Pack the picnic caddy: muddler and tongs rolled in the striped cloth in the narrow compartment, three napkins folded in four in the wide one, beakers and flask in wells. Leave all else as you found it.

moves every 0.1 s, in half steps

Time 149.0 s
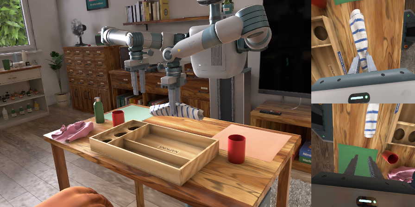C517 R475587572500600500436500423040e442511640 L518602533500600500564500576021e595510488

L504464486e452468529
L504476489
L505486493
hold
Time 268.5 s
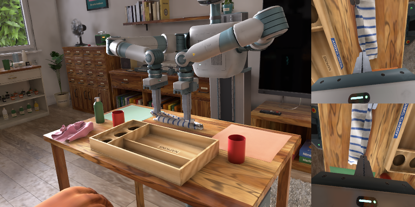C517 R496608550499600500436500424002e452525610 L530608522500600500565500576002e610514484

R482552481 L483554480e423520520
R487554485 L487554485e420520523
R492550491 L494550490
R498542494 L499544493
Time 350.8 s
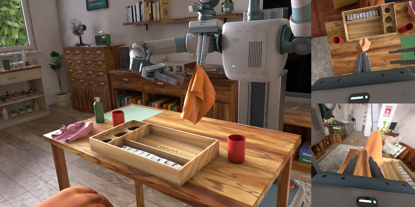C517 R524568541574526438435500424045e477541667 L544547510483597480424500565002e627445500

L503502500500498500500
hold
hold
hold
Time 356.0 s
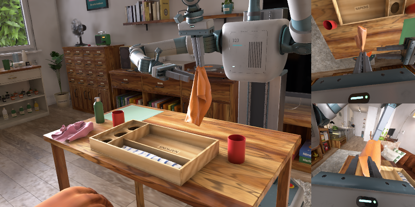C517 R537563529575518437436500423036e473545655 L544547510513598515424500564002e617466480

R528500471
R533500468
R533500468
R530500470
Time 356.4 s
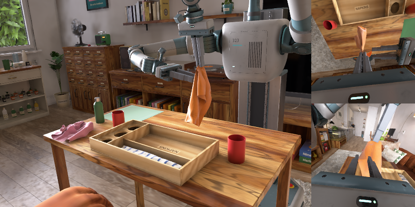C517 R542563524575518437436500423036e472546649 L544547510513598515424500564002e617466480

R524500475
R518500485
R512500490
hold
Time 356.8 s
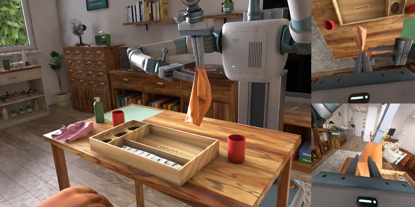C517 R545562520575517437436500423036e471546644 L544547510513598515424500564002e616466480

hold
hold
hold
R503502500500500500464
hold
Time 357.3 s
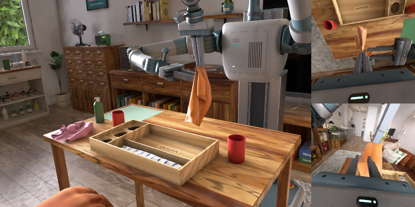C517 R545562520575517437436500423019e471546644 L544547510513598515424500564002e616466480

hold
hold
hold
hold
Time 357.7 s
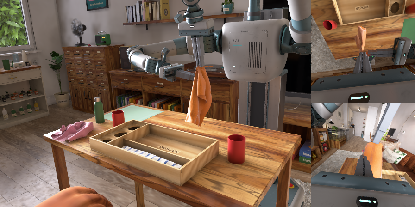C517 R545562520575517437436500423002e471546644 L544547510513598515424500564002e617466480

hold
L503500500500500500508
L504498499501502502500
L507494496503506503500
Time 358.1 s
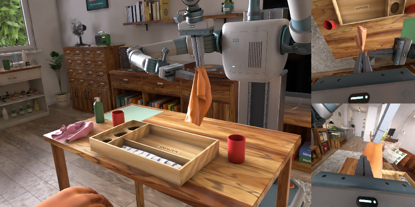C517 R545562520575517437436500423002e471546644 L544547510513598515424500565002e617466480

L509490492502512506500
L513486487502516509500
L513482484502520512500
L514480483502524512500
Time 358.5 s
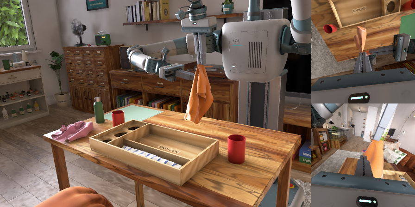C517 R545562520575517437436500424002e471546644 L545544508510598516430495572003e620466478

L514478483502526512500
L516476482502526512500
L515476480500526513508
L515476480499522511508
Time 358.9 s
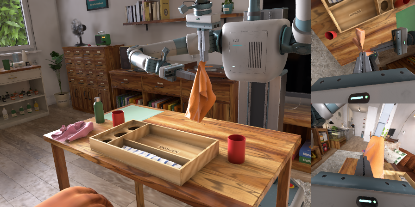C517 R545562520575517437436500424002e471546644 L547541505505599516442490581003e625467474

L511480485500520510500
L510486490e516492497
L505492493501508504500
hold
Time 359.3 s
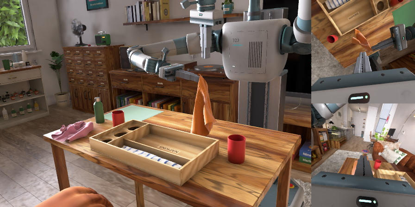C517 R545562520575517437436500423002e471546644 L548538503502599516449487585001e629467472

hold
hold
hold
hold
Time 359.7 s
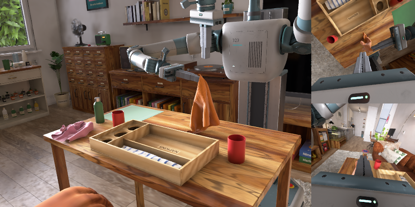C517 R545563520575517437436500423002e471546644 L548538503502599516449487585001e629467472

hold
hold
hold
hold
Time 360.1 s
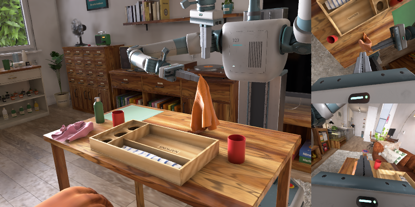C517 R545562520575517437436500423002e471546644 L548538503502599516449487585001e629467472

hold
hold
hold
hold
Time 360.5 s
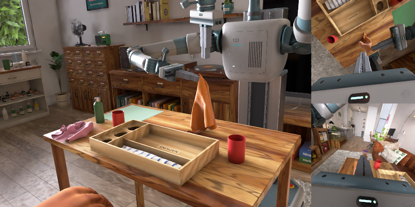C517 R545562520575517437436500423002e471546644 L548538503502599516449487585001e629467472

hold
hold
hold
hold
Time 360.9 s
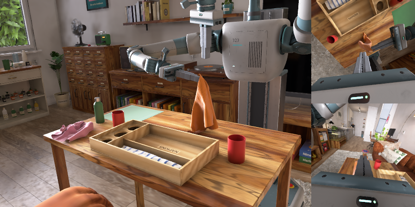C517 R545562520575517437436500423002e471546644 L548538503502599516449487585001e629467472

hold
hold
hold
hold
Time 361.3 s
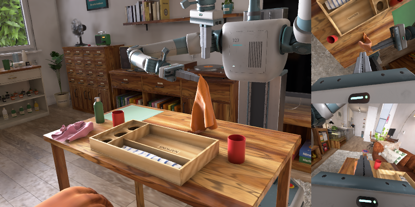C517 R545562520575517437436500423002e471546644 L548538503502599516449487585001e629467472

hold
hold
hold
hold
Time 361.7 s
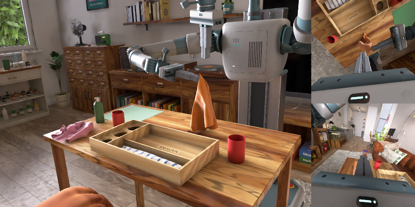C517 R545562520575517437436500423002e471546644 L548538503502599516449487585001e629467472

hold
hold
hold
hold
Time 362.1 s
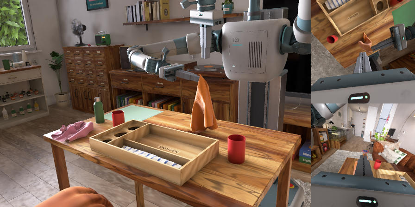C517 R545562520575517437436500423002e471546644 L548538503502599516449487585001e629467472

hold
hold
hold
hold
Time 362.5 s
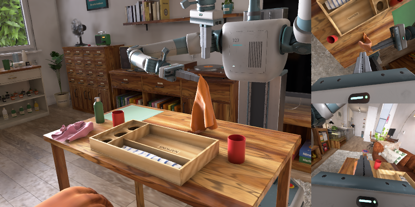C517 R545562520575517437436500423002e471546644 L548538503502599516449487585001e629467472

hold
hold
hold
hold
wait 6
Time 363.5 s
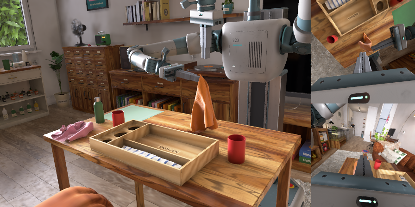C517 R545562520575517437436500423002e471546644 L548538503502599516449487585001e629467472

hold
hold
hold
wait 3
R503500500 L506502501501502502540
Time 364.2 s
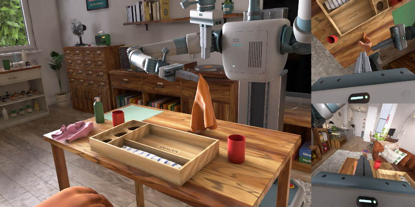C517 R545562520575517437436500423002e471546644 L548538503502599516449487585001e629467472

R501498502501500502500 L509504498501504504540
R501490502503500503500 L518508493503510510540
R500484503505500506500 L527514488506516516517
R498476504506500508500 L537518482508524525500
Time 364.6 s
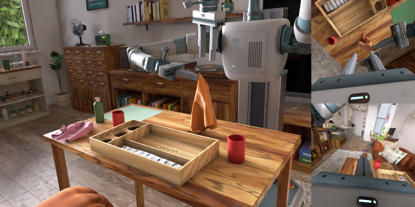C517 R545561520575519437436500424002e471544644 L549539502499598518453484587050e633468469

R498472504508500509500 L545522479509528529500
R498470504509500511500 L551524476508532532500
R497468505509500511500 L551526476507532533500e601550443
R497468505509500511500 L551526476505534535500e604554447
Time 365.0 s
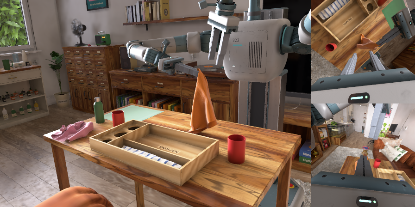C517 R544556521574526438435500424002e470537644 L557543499485596524473473592050e648476459

R495466507509500511500 L551528476505534537500e605560452
R497468505509500511500 L551528476502534537500
R497466505509500511500 L549528475502532537500
R498468504510500512500 L551528476501532538500
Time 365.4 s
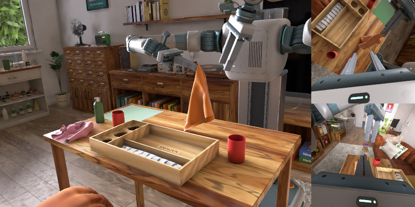C517 R543551522572534439435501424002e470529644 L564547495471591530497468595050e666487451

R497466505510500512500 L549528478501532538500
R497466505509500514500 L546532480501530538500
R497466505510500512500 L540536485501530538500
R497466505510498512500 L531542490502526540500
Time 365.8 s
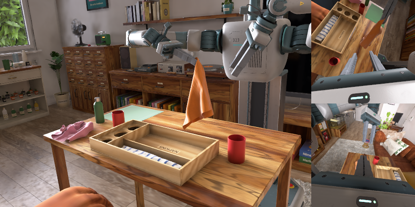C517 R542545523569542441435500424002e470522643 L572552491457583537521470593050e683501446

R495466504511500514500 L523548496505526540500
R497464505511500514500 L517552502506524542500e571586498
R498464504513500515500 L514556504506522542500e564586502
R499464506513500515500 L512556505507520543500e558582507
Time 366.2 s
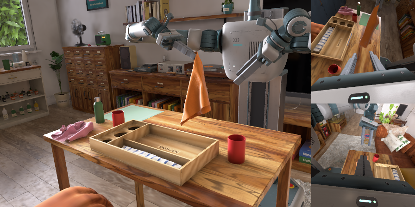C517 R541539523566551445435500424002e471515641 L575560491445570546541474588050e696517445

R498464504513500515500e511436475 L512556505507518543500
R498464504513500515500 L512556505506518545500
R498464504513500515500 L512556505504516546500
R498464504513500515500 L511556507503516544500
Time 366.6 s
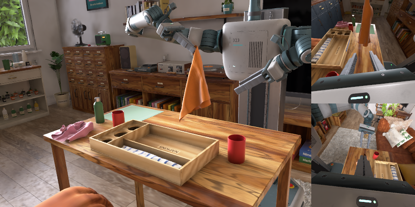C517 R541533524561561449435500424002e472505638 L576569491435553555555483582050e705532447

R498464504513500515500 L511556504503514544500
R498468504511500514500 L509550505502510540500
R498474504510500512500 L508544504501508536500
R498482504 L507530505500504526500
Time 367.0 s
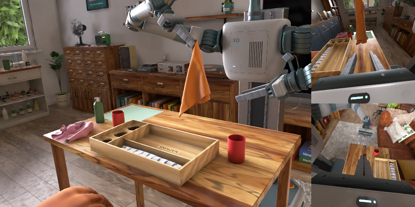C517 R540527524556569453435500424002e474498634 L578577492429536560563495577050e711545450

R500490503504500505500 L504520502498502517500
R500496503
hold
hold
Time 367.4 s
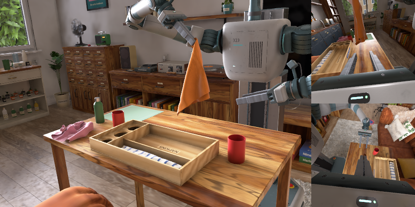C517 R540525524554571455435501424002e475496633 L578579492427531561564500577050e712549452

hold
hold
hold
R500502503 L500502503
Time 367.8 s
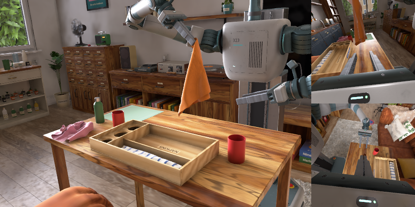C517 R540525524554571455435501424002e475496633 L578579492427531561564500577050e712549452

R498502504
hold
L500502503
hold
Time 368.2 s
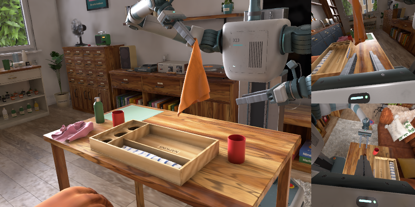C517 R540525524554571455435501424002e475496634 L578579492427531561564500577050e712549452

hold
hold
hold
hold
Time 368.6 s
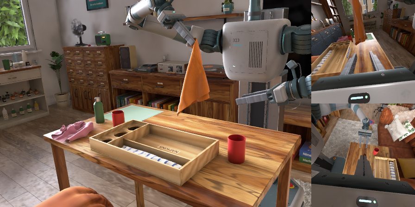C517 R540525524554571455435501424002e475496634 L578580492427531561564500577050e712549452

hold
hold
hold
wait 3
R503502503503504500500 L500500503
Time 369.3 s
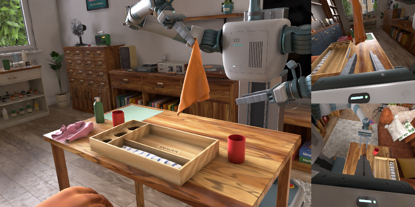C517 R540525524554571455435501424002e475496634 L578580492427531561564500577050e712549452

R503502503509510498500
R503502503513516494500 L498500504
R501500502521522491500 L497502505501502502500
R501500502525526490500e514462491 L495502507
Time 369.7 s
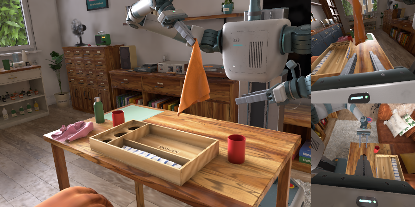C517 R540525525553572456429509430002e475494633 L578579493427531561564500577050e711549451

R501502502527530488500 L495502507
R501502502528532490500 L495502507
R500502503528534490500 L495502507
R500500503528534490500 L494502508
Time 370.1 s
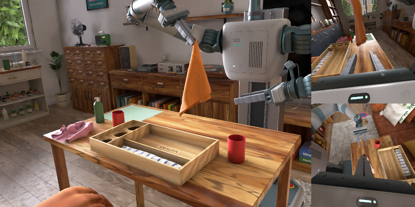C517 R540526524550576458419524447002e478489632 L577580494427530562565500576050e710550451

R500502503527534488500 L494500508
R501502502527534488500 L494500508501498502500
R501502502527536488500 L494500505
R501500502527536488500 L495502507
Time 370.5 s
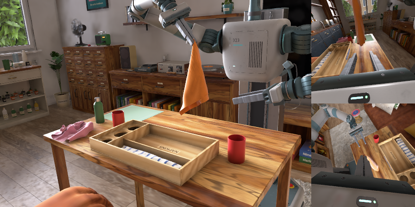C517 R540526524547579461412536468002e480484631 L576579495427529561564500577050e709550451

R501502502526536491500 L495502507
R500502503526536491500e524458491 L495502507
R500502503525536492500 L494502505
R500500503524536491500 L494502505501500502500e491492495
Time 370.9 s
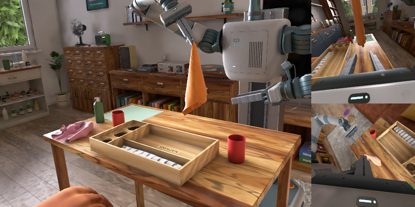C517 R540526524543582464411544493002e483479630 L575580495427529561564500577050e709551450

R503500503524536491500 L494500508
R501502502524538491500 L494500508
R501502502525538492500 L494502508
R501502502523538494500 L495502507
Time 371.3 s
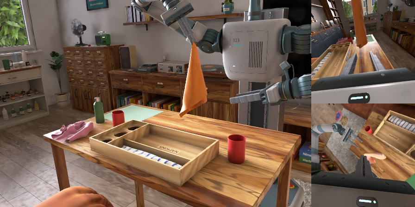C517 R540526524540585466414548518002e486473628 L573579496426528561564500577050e707550450

R500502503523538494500 L495502507
R500502503522538492500 L495502507
R500502503522538492500e529460491 L494502508501500502500
R500502503522538492500 L494502508
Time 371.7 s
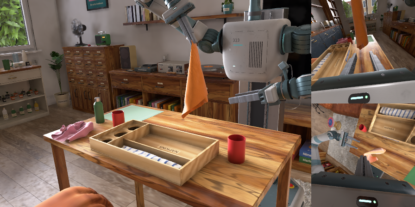C517 R540526524537587469423548542002e490468627 L572579497426528562564500577050e706551449

R501502502522540495500 L494500505
R503500503522540495500 L494500505
R501500502520540496500 L495500507
R500500503519540495500e523474487 L495502507
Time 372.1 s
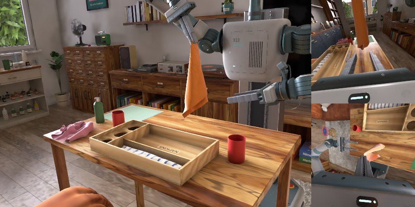C517 R540525524533590472436543564002e495462626 L571579498426528562564500577050e705551449

R500502503519540495500e514484486 L494502508500500503500
R500502503519540495500 L494502508
R500502503519540495500e513488484 L494502508
R501502502519540495500e512488483 L495502507
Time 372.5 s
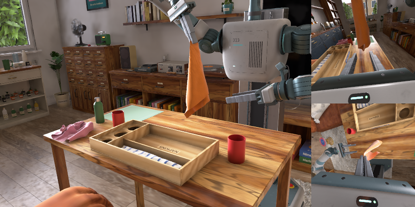C517 R540525524530592475454537581002e497459624 L570579499426527562564500577050e704552449

R503502503520540496500 L495502507
R501502504519542498500e512488483 L494500508
R500502503519542498500e510490484 L494500508
R500502503516540497500 L495500507501500502500
